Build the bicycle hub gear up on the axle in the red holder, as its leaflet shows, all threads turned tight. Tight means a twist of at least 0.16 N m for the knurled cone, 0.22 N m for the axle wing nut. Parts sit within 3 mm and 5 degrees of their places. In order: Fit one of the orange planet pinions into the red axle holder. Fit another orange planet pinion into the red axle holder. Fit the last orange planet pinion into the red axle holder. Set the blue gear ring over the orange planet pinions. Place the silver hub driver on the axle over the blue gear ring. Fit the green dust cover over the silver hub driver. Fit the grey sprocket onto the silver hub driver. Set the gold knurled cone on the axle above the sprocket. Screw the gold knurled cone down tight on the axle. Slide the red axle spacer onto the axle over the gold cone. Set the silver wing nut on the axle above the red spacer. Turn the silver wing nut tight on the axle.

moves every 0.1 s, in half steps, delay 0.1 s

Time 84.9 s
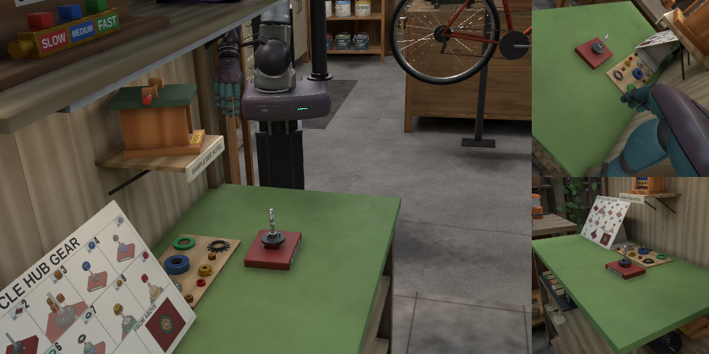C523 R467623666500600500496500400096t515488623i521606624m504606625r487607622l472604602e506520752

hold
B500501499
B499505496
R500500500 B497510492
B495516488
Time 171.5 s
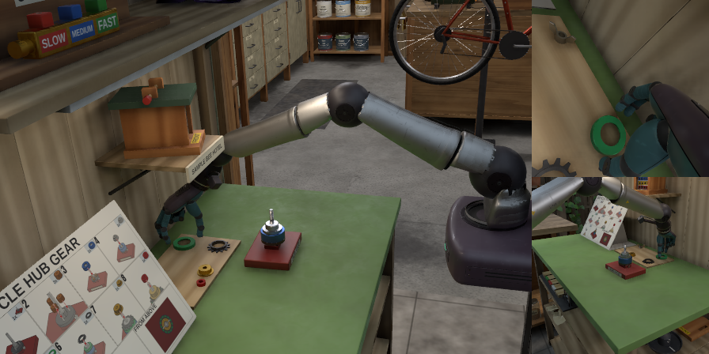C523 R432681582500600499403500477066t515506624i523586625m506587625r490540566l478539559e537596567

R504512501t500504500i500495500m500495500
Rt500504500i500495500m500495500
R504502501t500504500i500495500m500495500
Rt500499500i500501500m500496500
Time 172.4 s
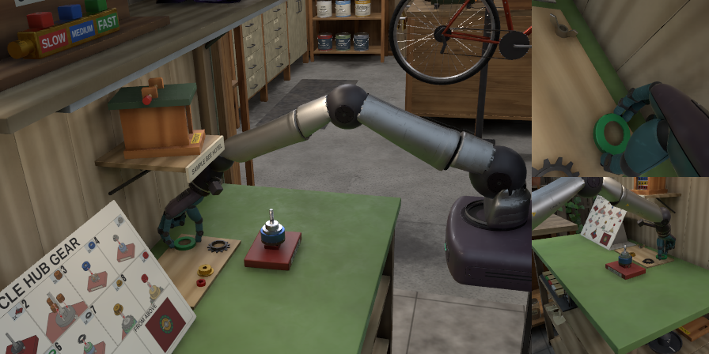C523 R432683583499600500403499477053t515511624i524578625m506578625r490540565l479539559e536597568

Rr500500497
Rt500508499m500497499r500500497l500500498
Rl500500498
Rr500501497l500501498
R504492500
R509474499
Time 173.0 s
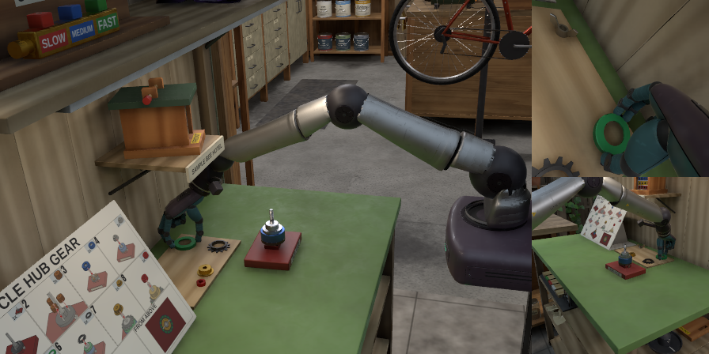C523 R432683583499600500403499477052t516511624i524578626m506577625r490540561l479540555e536597568

R529454499499498502500
R555442498500498504500r499501499l500500499
R588440497500496504500
R609442497502494505500
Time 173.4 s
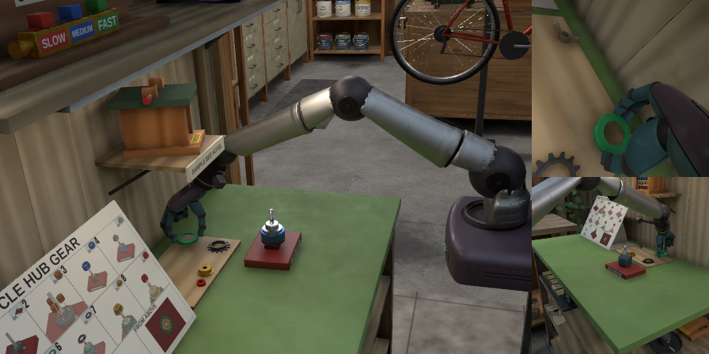C523 R436678582498600500403498477051t515512624i524578626m506577625r490541559l479541554e540590568

R625440494502492505500
R630440494500492504500
R624432492499492502500
R604418488499494497500
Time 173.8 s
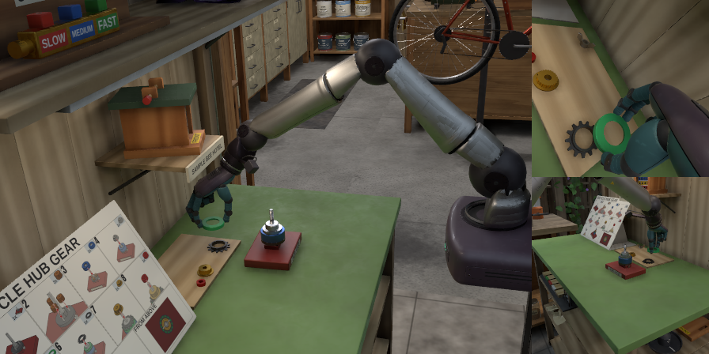C523 R454668582495600501404495473051t515512624i524578626m506577625r490542558l478541553e555572571

R594412480499494493500
R596420470499496491500
R603440459499496491500
R600464454
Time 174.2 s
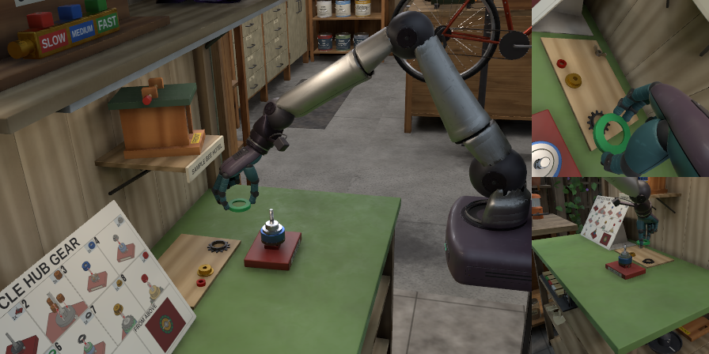C523 R469657579496600500405496470051t515512624i524578626m506577625r490542558l478541553e571559567

R584486456
R564508465500500496500
R541514478
R522512489499500497500
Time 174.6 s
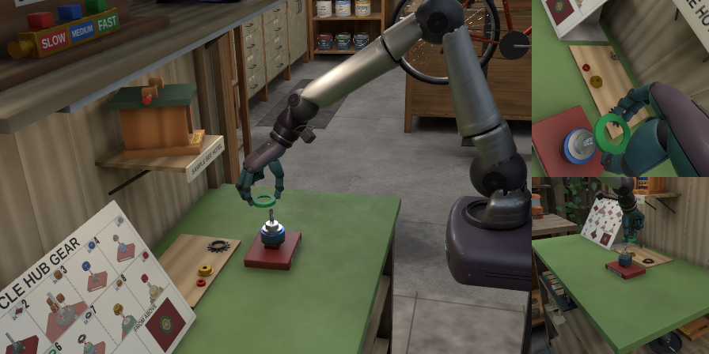C523 R485651572498600500405499469051t515512624i524578626m506577625r490542558l478541553e583552562

hold
hold
hold
hold
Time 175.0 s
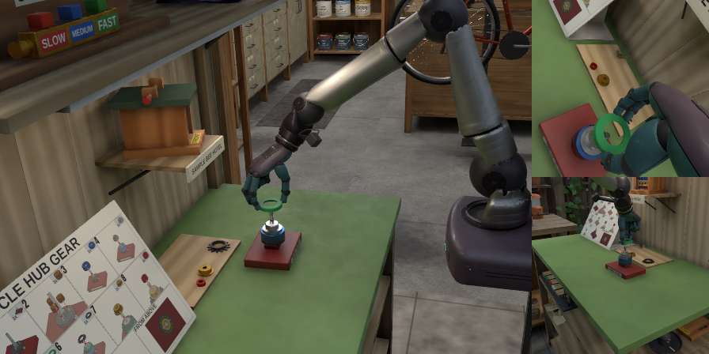C523 R489653570500600500405500469051t515512624i524578626m506577625r490542558l478541553e584551561

R504510500
R504524500
R504542500e478510511
R504552501
R502550501
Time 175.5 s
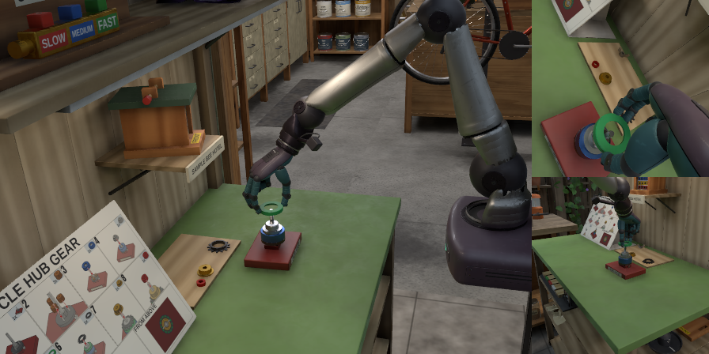C523 R489655570500600500405500469051t515512624i524578626m506577625r490542558l478541553e582552562

R502542501
R503532499
R504528500
R504524501
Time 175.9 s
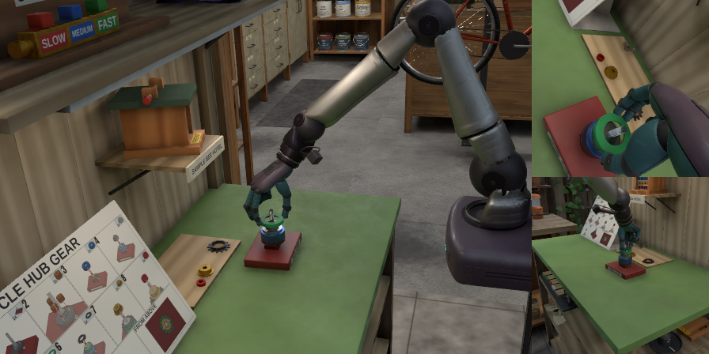C523 R489663570500600500405500469051t515512624i524578626m506577625r490542558l478541553e578554565

R502522501
Rt501507500i499495499
hold
R502500501
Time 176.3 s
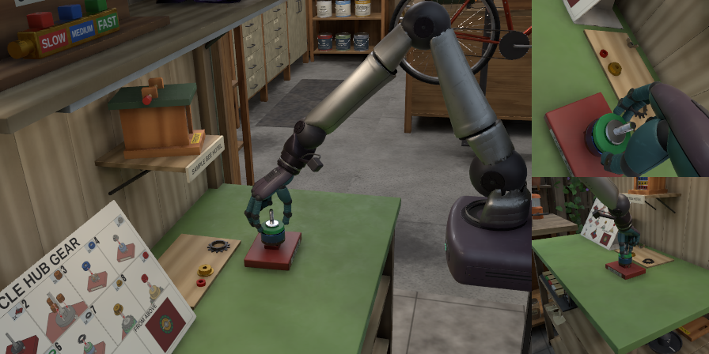C523 R489668570500600500405500469051t515512624i524578626m506578625r490542558l478541553e577556567

hold
hold
Rt500504500i500498500m500498500
Rt499500500i500499500m500499500
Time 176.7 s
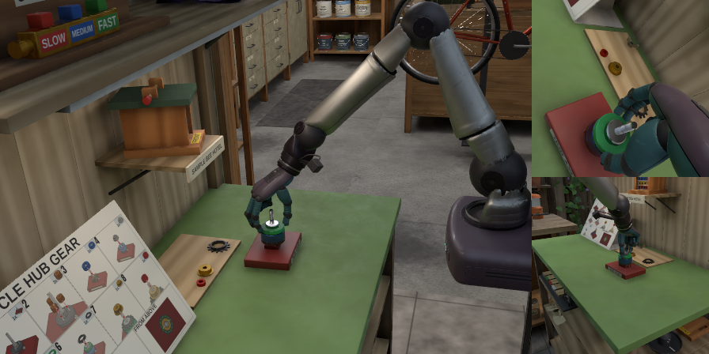C523 R489668570500600500405500469051t516511624i524578625m506577625r490542558l478541553e577556568

Rt500498500i500502500m500502500
Rt500496500i500504500m500505500
Rt500492500i500510500m500511500r500500502l500500502
Rt500495500m500509500l500499504
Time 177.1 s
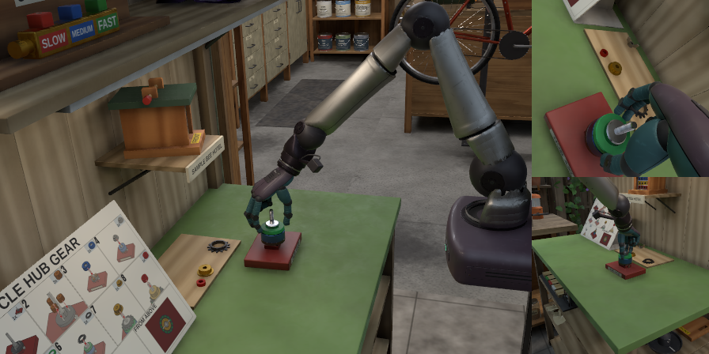C523 R489668570500600500405500469056t515509624i524580625m506580625r490542558l478541553e577556568

Rt500498500i500505500
Rr500500502l501499504
Rt500501500
Rr500500502
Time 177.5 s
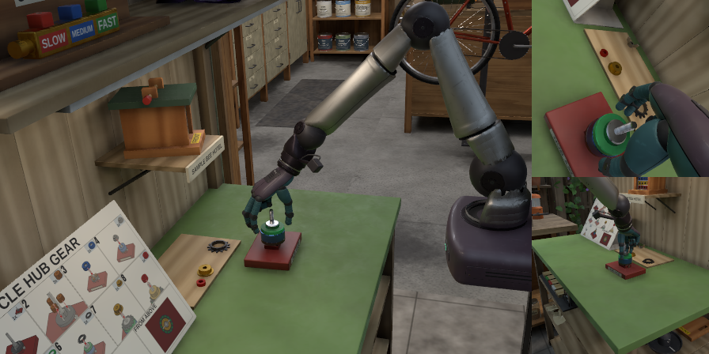C523 R489668570500600500405500469069t515505624i524588625m506588625r490541561l478539558e577556568

R502492501r500500502
R502476501r500500502l500500501
R502458501r500500502
R503440499
R503430499r500499501
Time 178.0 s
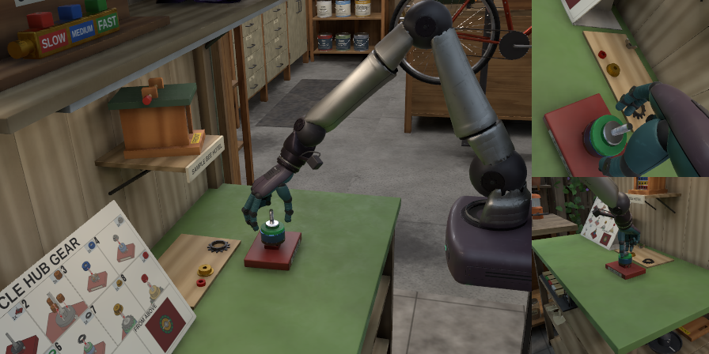C523 R489665570500600500405500469068t515505624i524588625m506588625r490541564l478539559e578555566

R503426499r500499501
R504440501
R502462501
Rr500500501
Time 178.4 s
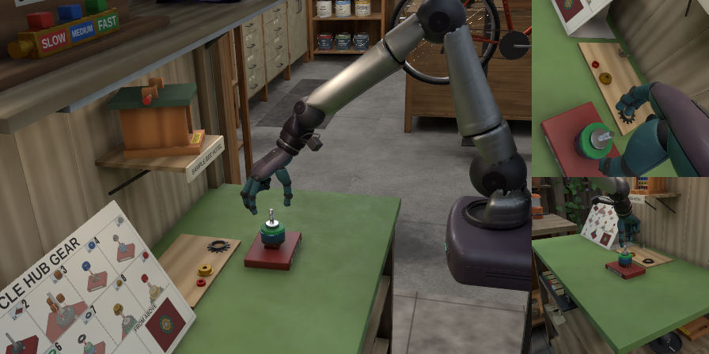C523 R489654570500600500405500469068t515505624i524588625m506588625r490540565l478539560e583552561

hold
hold
hold
Rt500498500i499503500m500495499
Rt500493501i497509501m499478491
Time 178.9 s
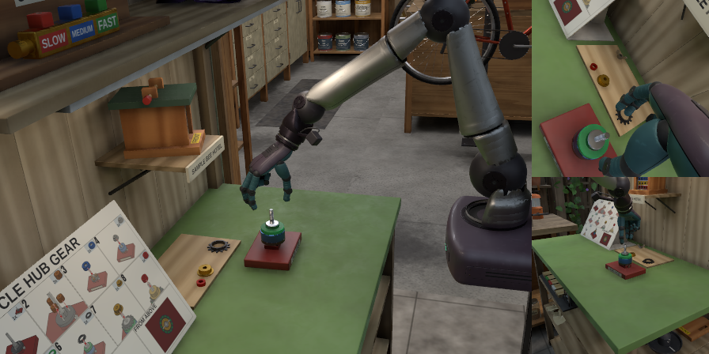C523 R489652570500600500405500469068t515505624i524588625m506588625r490540566l478539560e584551560

Rt500487500i494514500m499459469
Rt500486499i493513498m500465459
Rt500490498m501480462
hold
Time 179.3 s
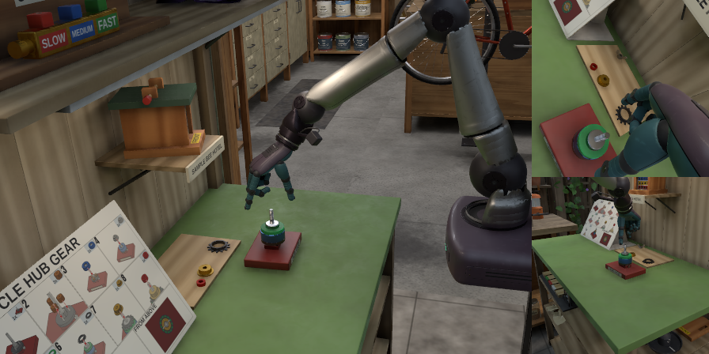C523 R489652570500600500405500469068t515493624i518603625m505549596r490540566l478539560e584551560

Rm500499492
Rm500500497
R499498502t500505501i499495501
R485496511498504499500t500512501i499489501
R464494520496508499500t500514501i500487501
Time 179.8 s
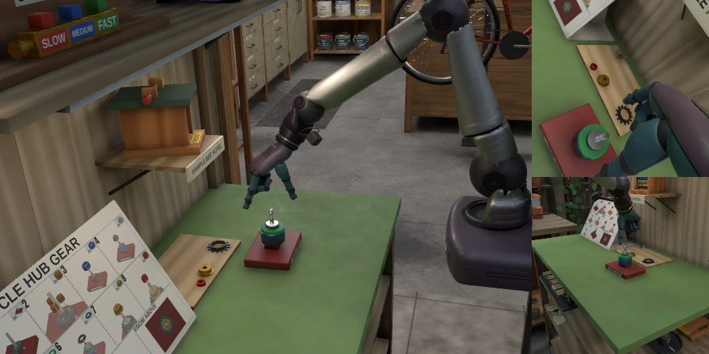C523 R489652570500600500405500469070t515489623i515604624m506544574r490540566l478539560e584551560

R438496531494514500500t500512498i500487494
R418504538490520498500t500510492i500487487
R401520538488528497500t501513483i501488483
R390538533486532498500i500497492
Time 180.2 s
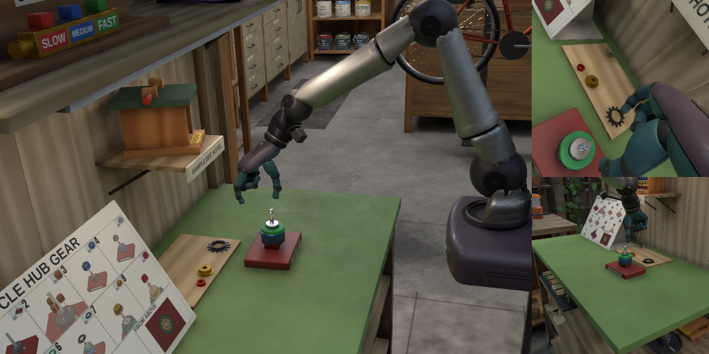C523 R480652574501600497403500476043t515506622i515584619m506544574r490540566l478539560e577554562

R394566522486534498500t499504492i500498495
R405588511487532501500t499500500i500499500e402574508
R429602504489526500500t499503501i501495498m500500497r500500497l501500498
R448604501493518501500t500501499i500499500m501500500r500500499l501500500
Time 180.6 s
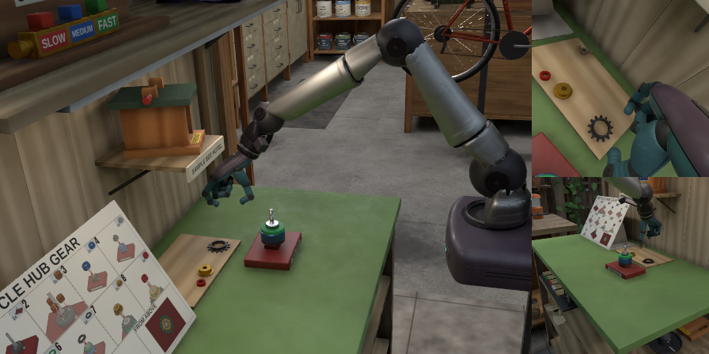C523 R462661578501599488400501494032t516515609i516579609m506544574r490540566l478539560e561565565

R470594501495512502500t500504498i500498499m500500499r500500498l501500499
R482578501497508501500t501499498i500502499m500500502r500500502l500500501
R493550501
R498524499
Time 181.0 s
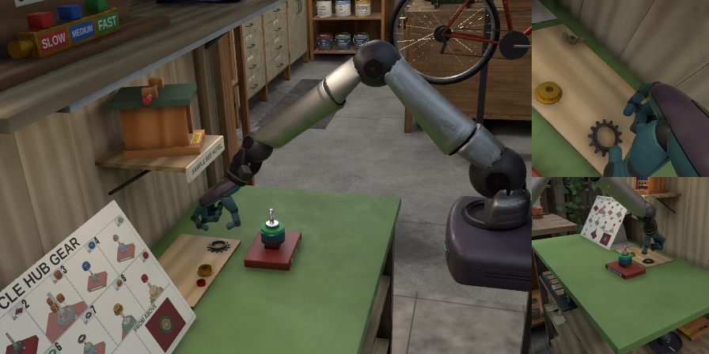C523 R455677578500599484400501502028t516518607i516576608m506544573r490540565l479539559e551575568

hold
hold
hold
R502514501
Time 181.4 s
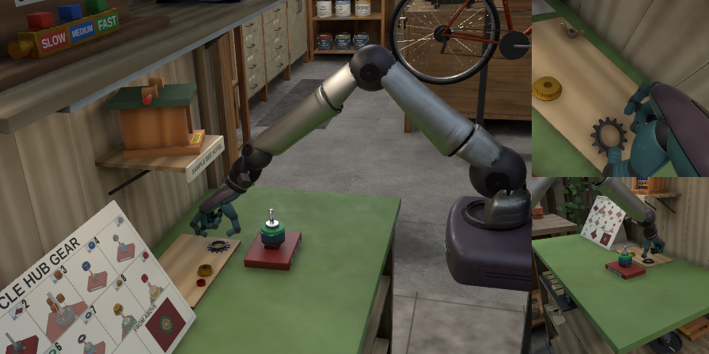C523 R454681578500599484400501503030t516516607i516578607m506544574r490540566l479539560e550577568

R502528501499500502500
R503534499
R503530499
R502520501
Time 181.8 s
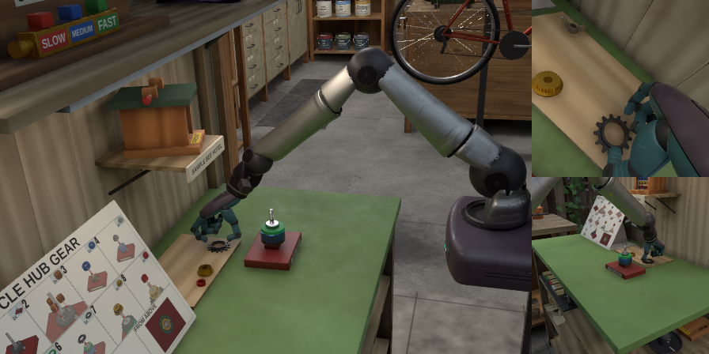C523 R454685578500599484400500503030t516516607i516578607m506544574r490540566l479539560e549578570

R503512499
hold
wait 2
Rt499500500
hold
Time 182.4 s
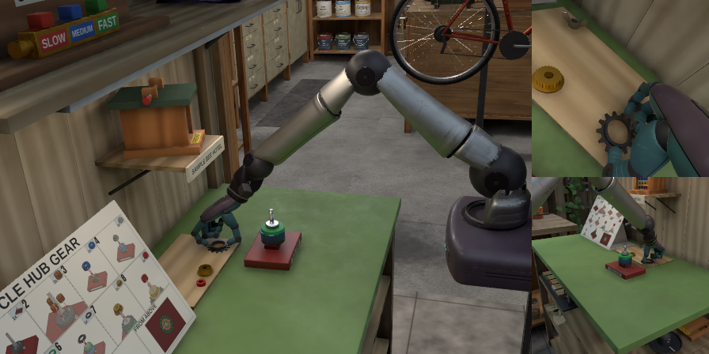C523 R454687578499599484400500503030t516516607i516578607m506544574r490540566l479539560e548580571

hold
R502502501
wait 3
Rt500505499i500495500
hold
Ri501495500
Rt500499500i500495500
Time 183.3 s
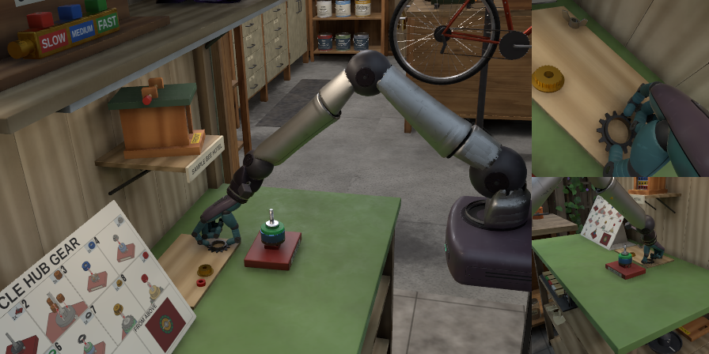C523 R454687578500599484400500503027t516518606i516576607m506544574r490540566l479539560e548580571

R502498501i500495500
Rt500499500i500499500
Rt500503500i500499499m500500498r500500498l500500499
Rt500505500i500498499m500500497r500500497l501500497
Rm500500497
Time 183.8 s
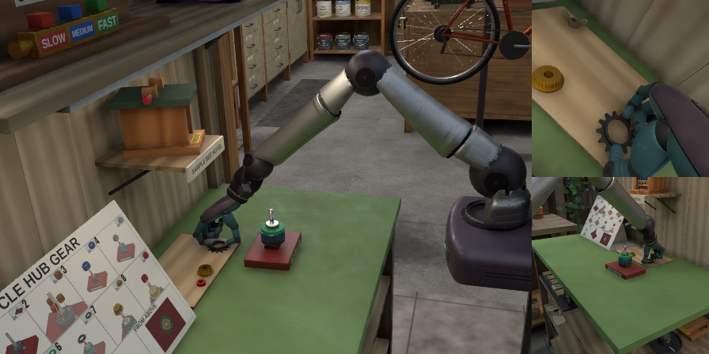C523 R454687578500599484400500503024t516519606i517571608m506544574r490540566l478539559e548580571

Ri500496499m500500497r500500497l501501497
Rm500500497r500500497
Ri500497499m500500497l500500498
Rm500500497r500501498l500500498
